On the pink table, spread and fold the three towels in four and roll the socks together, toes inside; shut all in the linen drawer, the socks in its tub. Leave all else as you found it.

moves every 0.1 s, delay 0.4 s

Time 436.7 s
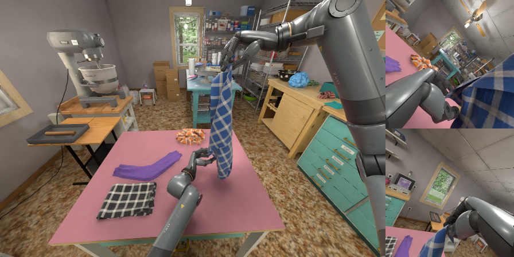C535 R522512355441581506426444537000t514542623i524551625m506555626r487547621e601551291 L518614363593508536536498407036t517480623i526427625m506427624r485427621e451625241 E500534

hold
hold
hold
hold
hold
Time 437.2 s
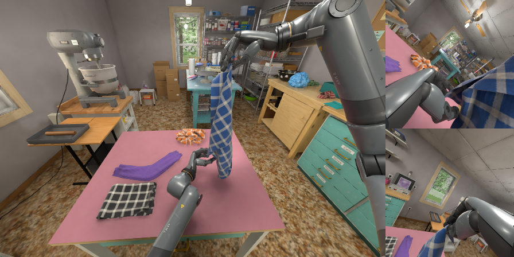C535 R522512355441581506426444537000t514542623i524551625m506555626r487547621e601551291 L518614363593508536536498407036t517480623i526427625m506427624r485427621e451625241 E500534

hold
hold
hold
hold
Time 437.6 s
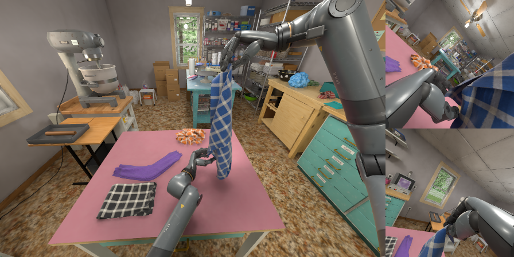C535 R522512355441581506426444537000t514542623i524551625m506555626r487547621e601551291 L518614363593508536536498407036t517480623i526427625m506427624r485427621e451625241 E500534

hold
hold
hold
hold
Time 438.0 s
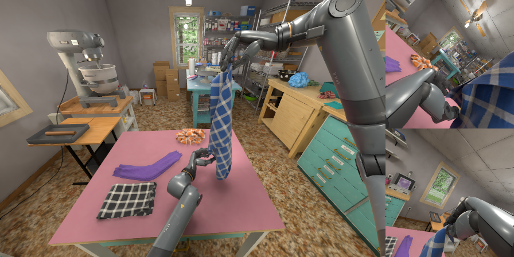C535 R522512355441581506426444537000t514542623i524551625m506555626r487547621e601551291 L518614363593508536536498407036t517480623i526427625m506427624r485427621e451625241 E500534

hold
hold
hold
L500500501
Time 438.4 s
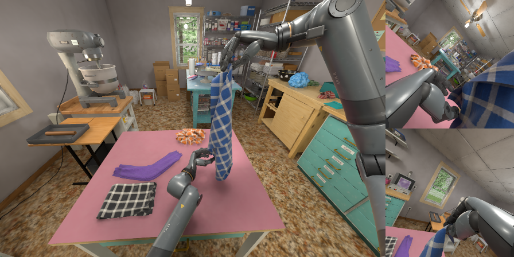C535 R522512355441581506426444537000t514542623i524551625m506555626r487547621e601551291 L518614363593508536536498407036t517480623i526427625m506427624r485427621e451625241 E500534

L500500503t500499500r500501500e497500505
L501500506e496500508
L502501507t500498500i500502500m500501500r500502500e498499509
L503500508t500496500i500504500r501506500e500498509
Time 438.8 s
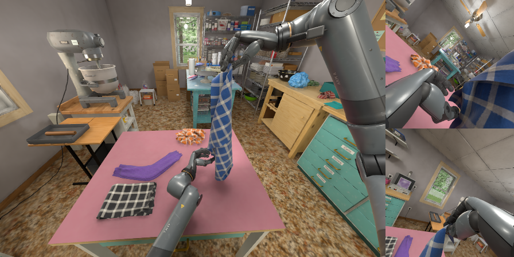C535 R522512355441581506426444537000t514542623i524551625m506555626r487547621e601551291 L518614363593508536536498407036t517480623i526427625m506427624r485427621e451625241 E500534

L504500508t500498500i500502500m500502500r500502500e502498509
L506499507t500497500i500503500m500501500r500504500e503498508
L506500505t499500500i500500499m500502500r500499500e503499506
L505500503t500501500m500501500e502499504
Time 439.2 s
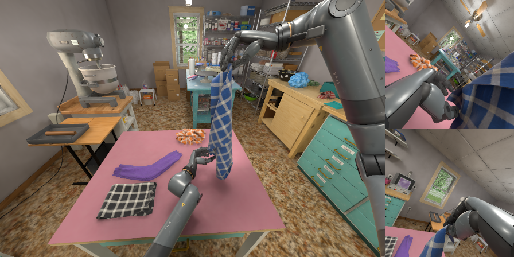C535 R522512355441581506426444537000t514542623i524551625m506555626r487547621e601551291 L519614366593508536536498407034t517478623i526428625m506428624r485428621e450625245 E500534

L503499502t500501500i500499500r500498500e501499503
Le500500501
hold
hold
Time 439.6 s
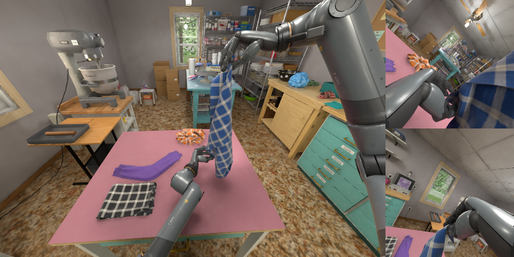C535 R522512355441581506426444537000t514542623i524551625m506555626r487547621e601551291 L521614369593508536536498407029t516476624i526431624m506430624r485431621e451624248 E500534

hold
hold
hold
hold
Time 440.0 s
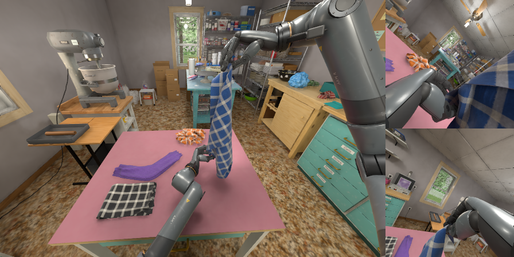C535 R522512355441581506426444537000t514542623i524551625m506555626r487547621e601551291 L522614369593508536536498407030t517477624i526430625m506430624r485430621e451624249 E500534

hold
hold
hold
hold
